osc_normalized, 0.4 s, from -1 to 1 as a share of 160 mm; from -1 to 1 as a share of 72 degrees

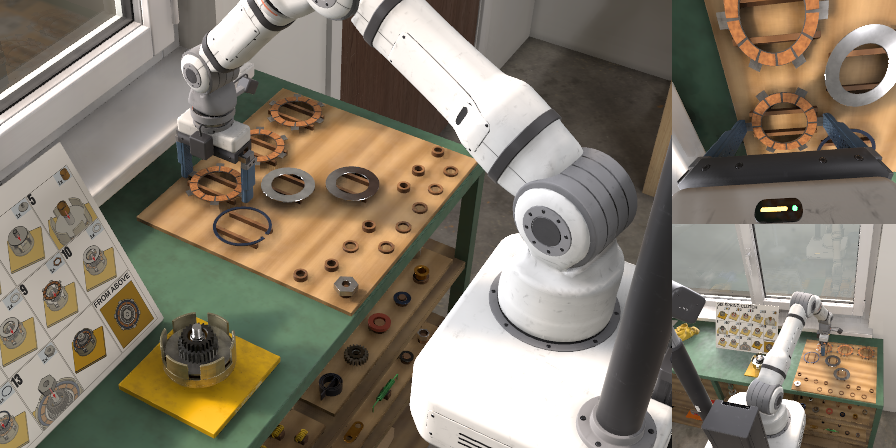R 679 -125 26, 0 1 -100, -100 0 0, 110. Base. Camera -191 1011 1192, 37 -65 -66, -86 -51 2

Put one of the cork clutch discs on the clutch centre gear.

[0.000, 0.000, 0.033, 0.000, 0.000, 0.000, -0.85, 0.000, 0.000, 0.000]
